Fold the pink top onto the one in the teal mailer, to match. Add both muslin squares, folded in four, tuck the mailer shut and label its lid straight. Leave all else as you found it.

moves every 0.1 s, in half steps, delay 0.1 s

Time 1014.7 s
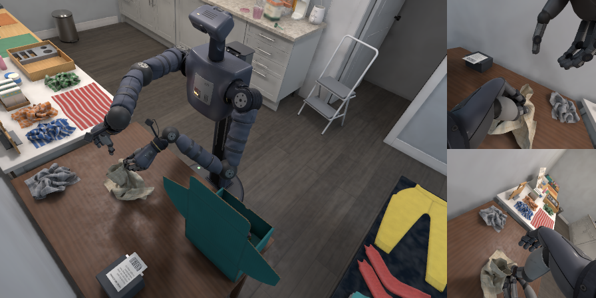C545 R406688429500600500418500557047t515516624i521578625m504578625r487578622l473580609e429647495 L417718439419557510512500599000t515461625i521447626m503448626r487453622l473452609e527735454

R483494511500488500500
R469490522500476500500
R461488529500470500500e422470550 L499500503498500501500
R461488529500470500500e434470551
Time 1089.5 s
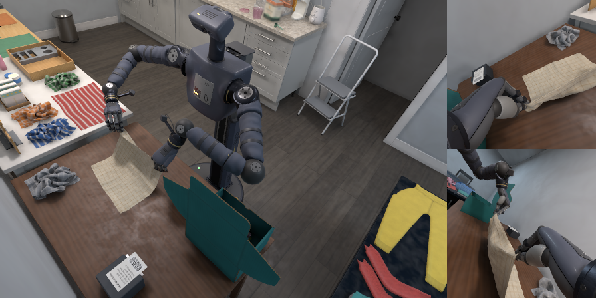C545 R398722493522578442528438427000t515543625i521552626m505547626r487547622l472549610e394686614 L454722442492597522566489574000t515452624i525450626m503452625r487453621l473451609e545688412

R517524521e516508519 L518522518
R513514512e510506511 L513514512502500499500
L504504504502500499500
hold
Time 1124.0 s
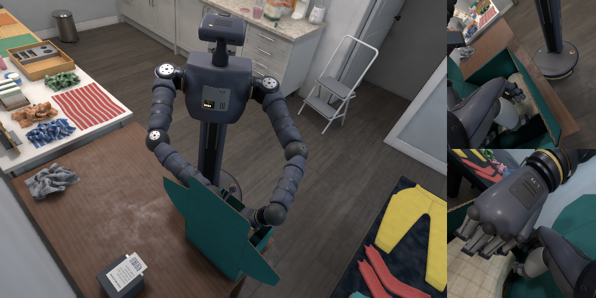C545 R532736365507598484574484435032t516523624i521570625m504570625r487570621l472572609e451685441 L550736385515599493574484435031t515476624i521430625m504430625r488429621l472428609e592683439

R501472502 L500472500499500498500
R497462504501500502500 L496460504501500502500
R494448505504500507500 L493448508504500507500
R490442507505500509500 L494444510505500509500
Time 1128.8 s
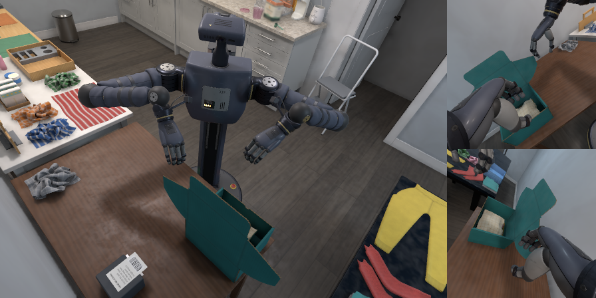C545 R474683422505600493548492413046t515516624i521577625m504578625r487578621l472580609e385661470 L544676425476597503577517562041t515481624i521425625m504425625r488424621l472422609e636667475

hold
B500500498
B500500490
B500500477
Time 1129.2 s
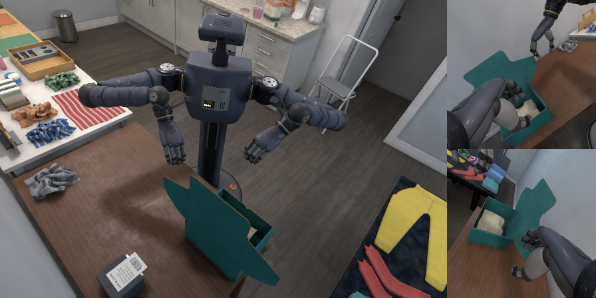C545 R473683423504600493548492412046t515516624i521577625m504578625r487578621l472580609e385661472 L543676425476597503577517561041t515481624i521425625m504425625r488424621l472422609e636667474

B500500464
R496500500 L496500500 B500500453
B500500445
R496500502 B500500437
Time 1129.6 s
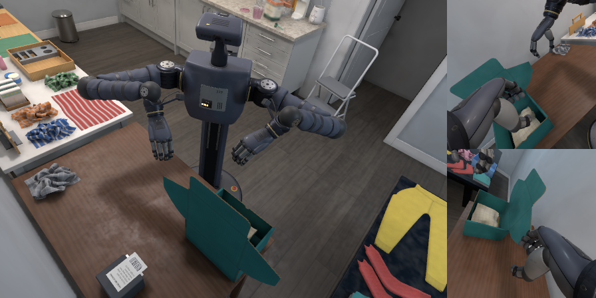C545 R458683428503600492536492407046t515516624i521577625m504578625r487578621l472580609e377661489 L528676421477597507585517550041t515481624i521425625m504425625r488424621l472422609e626667458

L498500501 B500500431
B500500426
R498500501500502500500 B500500423
B500500422
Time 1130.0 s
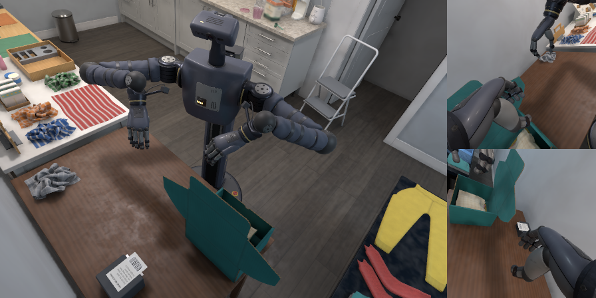C545 R436683442502600492514492401046t515516624i521577625m504578625r487578621l472580609e370661519 L502676420479597512594517531041t515481624i521425625m504425625r488424621l472422609e606667433

B500500423
B500500426
B500500431
B500500438
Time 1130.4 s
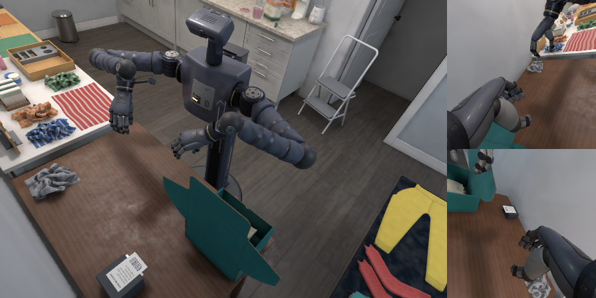C545 R417683461500600492491492401046t515516624i521577625m504578625r487578621l472580609e370661550 L476676424482597516598517509041t515481624i521425625m504425625r488424621l472422609e581667414

B500500446
B500500456
B500500467
R504498498 L504500498 B500500478
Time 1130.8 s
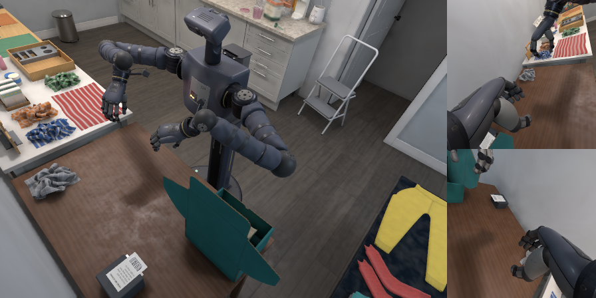C545 R407683474499600492478492403046t515516624i521577625m504578625r487578621l472580609e374661569 L461676430484597518598517495041t515481624i521425625m504425625r488424621l472422609e564667405

B500500490
R503500496500498500500 L504500498
hold
hold
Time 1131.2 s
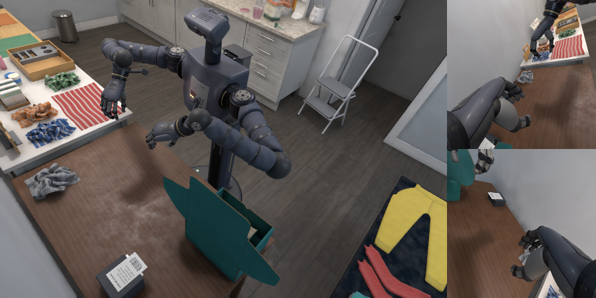C545 R407683475499600492477492403046t515516624i521577625m504578625r487578621l472580609e374661571 L460676430485597519598517494041t515481624i521425625m504425625r488424621l472422609e562667404

hold
hold
R469516500497508499500 L466516504500490500500
R437534500497516499500 L431534506500478500500
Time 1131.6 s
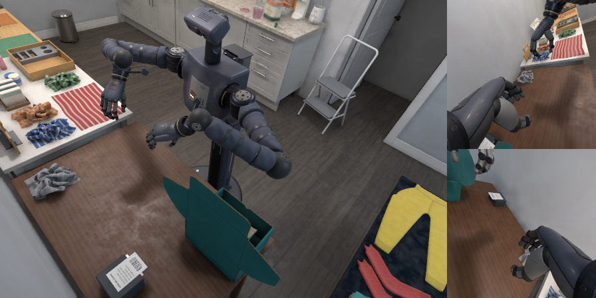C545 R405684475498600491475491404046t515516624i521577625m504578625r487578621l472580609e374662572 L458677430484597518598517497041t515481624i521425625m504425625r488424621l472422609e560667403

R420542502496518497500 L413542510500474500500
R420542500495518498500 L413542510498474501500
R424540500495518498500 L417540508498476501500
R428538500496520500500 L419540507498474501500
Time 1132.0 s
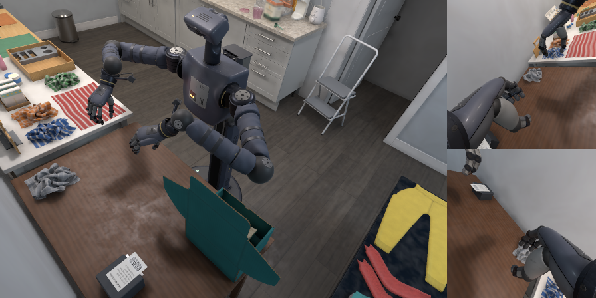C545 R387694475499599488462489408046t515516624i521577625m504578625r487578621l472580609e376667579 L439686432481597515597517515041t515481624i521425625m504425625r488424621l472422609e543671400

R428538500496520500500 L419540507500474500500
R426540499495518498500 L419542507501474502500
R431544497493514499500 L421550499498476501500
R440546492493512499500 L428556490496476502500
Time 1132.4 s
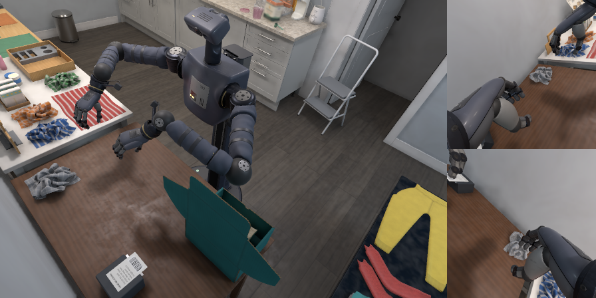C545 R372703475498599485450486415046t515516624i521577625m504578625r487578621l472580609e377671583 L422695433479597511593517533041t515481624i521425625m504425625r488424621l472422609e525676401

R445544489495512498500 L433558482496476502500
R447544489496510500500e500512496 L435560481496476502500e442526518
R444546488494510501500 L432560481496476502500e441524521
R444546490493510499500 L431560483496476502500
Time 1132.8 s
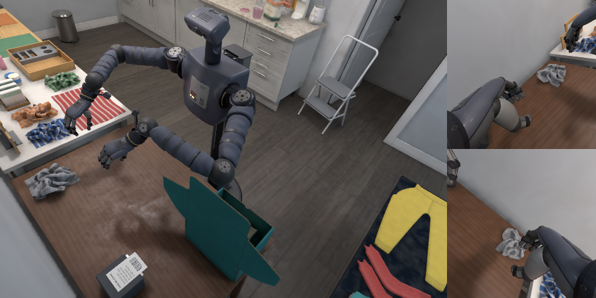C545 R360712472497598481443483420046t515516624i521577625m504578625r487578621l472580609e377674582 L407708429476597505586518548041t515481624i521425625m504425625r488424621l472422609e512682405

R444546490495510498500 L431562483496476502500
R445544489495510498500 L431560483496476502500
R447546489493510499500 L433560482496476502500
R448542490494510501500 L437556482496476502500
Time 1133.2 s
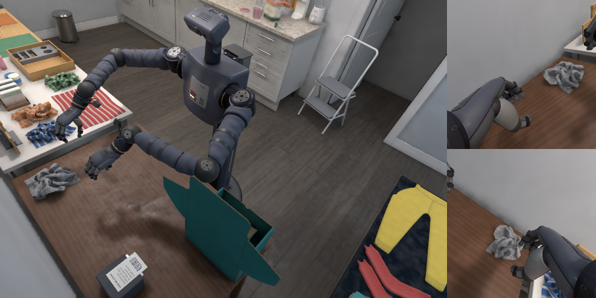C545 R347723470498597477437480425046t515516624i521577625m504578625r487578621l472580609e377679579 L392721425475597499576520562041t515481624i521425625m504425625r488424621l472422609e498689412

R468526494 L461536489
R490508498498504501500
L502500499500498500500
R504496500500500500500
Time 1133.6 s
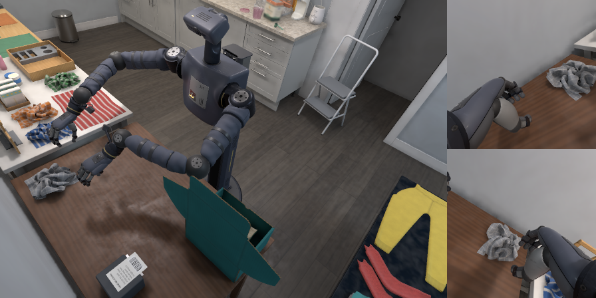C545 R343726469496597475435479427046t515516624i521577625m504578625r487578621l472580609e377681578 L386726424475597496572521567041t515481624i521425625m504425625r488424621l472422609e493691416

hold
hold
hold
hold
